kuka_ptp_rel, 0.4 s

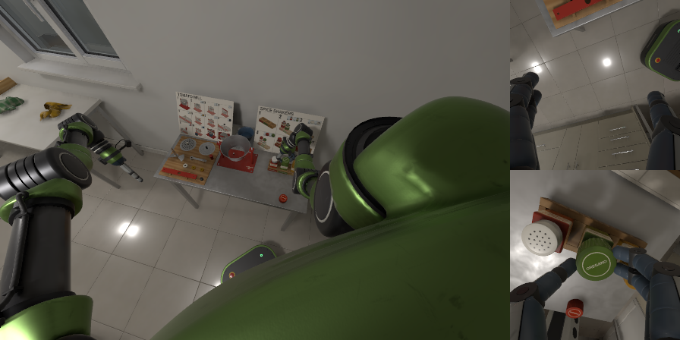R joints 40 26 56 33 -97 67, 502 -509 918, -3 -5 -100, -29 -95 6, 41, tips 0 -29 145, 12 29 147, -12 29 147. L joints 4 74 1 11 -112 16, 718 244 1141, 4 1 -100, -94 -34 -4, 126, tips 0 75 145, 12 -74 147, -12 -74 147. Torso joints 813. Base. Camera 94 -36 1802, 43 -26 -86, -52 -86 0

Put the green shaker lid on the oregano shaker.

R: PTP_REL {A1 0.00, A2 0.16, A3 -0.63, A4 -0.03, A5 0.38, A6 -0.24}
R: GRIP(26.6)
L: PTP_REL {A1 -0.02, A2 -0.21, A3 0.43, A4 0.02, A5 -0.22, A6 0.07}
